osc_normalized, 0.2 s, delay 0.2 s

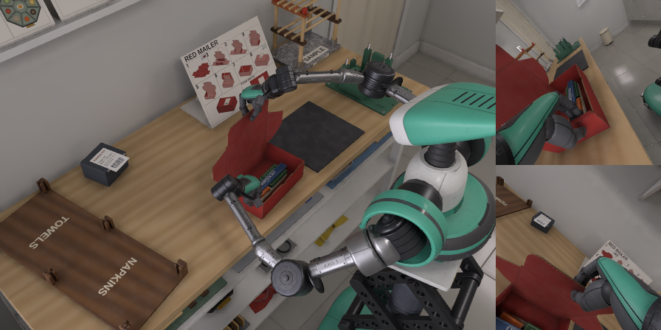R 619 -16 281, 7 0 -100, 100 -6 7, 0, tips 15 39 124, 23 52 124, 7 51 125, -10 40 65, -21 39 58. L 519 119 62, 0 -14 -99, -1 99 -14, 4, tips 15 -35 124, 24 -53 125, 6 -55 125, -10 -43 56, -22 -42 51. Base. Camera -58 1030 1330, 38 -59 -71, -84 -55 0

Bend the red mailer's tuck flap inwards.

[-0.026, -0.002, -0.005, -0.012, -0.150, 0.001, 1.00, 0.000, 0.000, 0.000, 0.000, 0.000, 0.000, 0.000, 0.000, 0.000, 0.000, 0.000, -0.010, 0.000, 0.000, 0.000, 0.000, 0.000, 0.000, 0.000, 0.000, 0.000, 1.00, 0.000, 0.000, 0.000, 0.000, 0.000, 0.000, 0.000, 0.000, 0.000, 0.000, 0.000, 0.000, 0.000, 0.000, 0.000, 0.000, 0.000, 0.000]
